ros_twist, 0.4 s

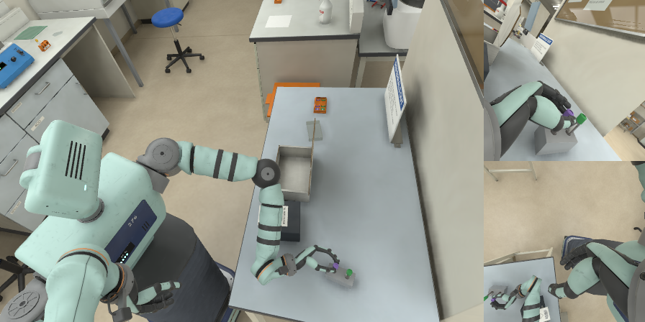R 334 -63 1170, 51 59 -63, -36 -51 -78, 39, tips 12 13 104, 18 65 105, 3 65 105. L 606 223 885, 100 0 -10, 0 -100 0, 15, tips 12 -26 105, 17 -54 105, 3 -53 106. Base. Camera 611 -78 1762, -39 49 -78, 88 46 -16

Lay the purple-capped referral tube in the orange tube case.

right_twist: {linear: {x: 0.000, y: 0.000, z: 0.000}, angular: {x: 0.00, y: 0.00, z: 0.00}}
right_gripper: {position: 0.040}
right_thumb: {thumb_x: 0.000, thumb_y: 0.000, thumb_z: 0.000}
right_index: {index_x: 0.000, index_y: 0.000, index_z: 0.000}
right_middle: {middle_x: 0.000, middle_y: 0.000, middle_z: 0.000}
left_twist: {linear: {x: 0.000, y: 0.000, z: 0.000}, angular: {x: 0.00, y: 0.00, z: 0.00}}
left_gripper: {position: 0.000}
left_thumb: {thumb_x: 0.003, thumb_y: -0.007, thumb_z: -0.001}
left_index: {index_x: 0.000, index_y: 0.002, index_z: 0.001}
left_middle: {middle_x: 0.000, middle_y: 0.004, middle_z: -0.001}
cmd_vel: {linear: {x: 0.000, y: 0.000}, angular: {z: 0.000}}
